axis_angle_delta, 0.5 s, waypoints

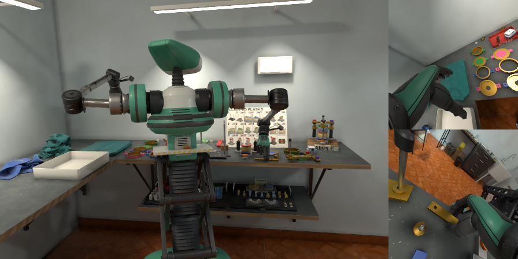R 150 -516 14, 0 0 -100, -93 36 0, 19, tips 16 29 123, 23 64 125, 6 62 125, -10 40 64, -21 39 57. L 397 333 335, 0 1 -100, -100 -1 0, 96, tips 15 12 123, 21 -106 124, 4 -106 125, -13 -107 122, -28 -104 102. Base. Camera -1461 141 523, 97 -14 -19, -15 -99 -3

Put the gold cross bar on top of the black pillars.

right position: 0.1 -0.1 0.9; rotation: 0.19 -0.98 0.00 0.3; gripper: 0.4; thumb: 0.2 2.5 -0.9; index: -0.1 -1.1 -0.3; middle: 0.0 -1.5 -0.6; ring: 0.0 0.1 -0.5; little: 0.0 0.1 -0.4
left position: 0.1 -0.1 0.0
base: 0.0 0.0 0.0
